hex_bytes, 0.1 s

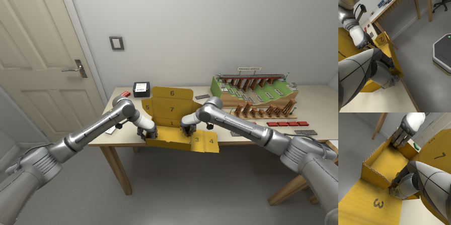R 105 612 516, 9 99 6, -97 7 22, 0, tips 17 39 135, 23 53 134, 6 52 134, -11 50 130. L -115 597 466, -8 100 1, -99 -8 7, 4, tips 17 -42 132, 24 -61 133, 7 -62 132, -11 -64 130. Base. Camera 1480, 0 66 75, 100 0 0

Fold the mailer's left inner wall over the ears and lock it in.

8007FC800800800800FFF8008008008008008008008008008008008008017FB8077BB7F4802FFF800800800800800800800800800800800800800800800
